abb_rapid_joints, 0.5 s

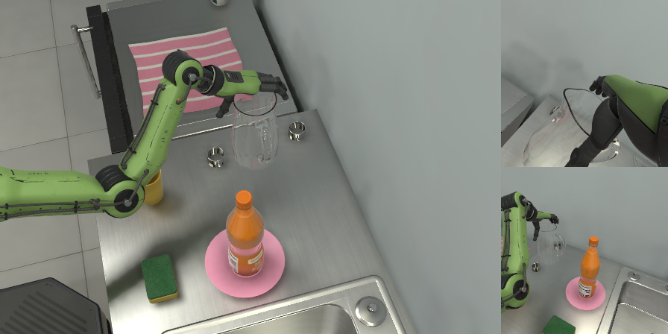R joints 47 33 84 -89 27, 636 -483 189, 14 -18 -97, 71 -67 23, 96, tips 15 -28 113, 21 122 113, 4 124 113, -12 125 109. Torso joints 728. Camera -133 -930 1232, 49 29 -82, 49 -87 -1
MoveAbsJ [46.5,33.3,84.0,-89.3,27.2], vmax, fine, tool0;
g_MoveTo 96.0;
Set_thumb [15.1,-27.6,113.2];
Set_index [21.0,122.0,112.7];
Set_middle [3.8,123.7,112.8];
Set_ring [-12.2,125.1,109.1];
Set_torso [728.0];

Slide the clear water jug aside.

MoveAbsJ [46.3,33.3,83.6,-89.1,27.4], vmax, fine, tool0;
Set_thumb [15.0,-28.6,113.4];
Set_index [20.9,121.0,113.4];
Set_middle [3.8,122.6,115.0];
Set_ring [-12.2,123.4,110.7];
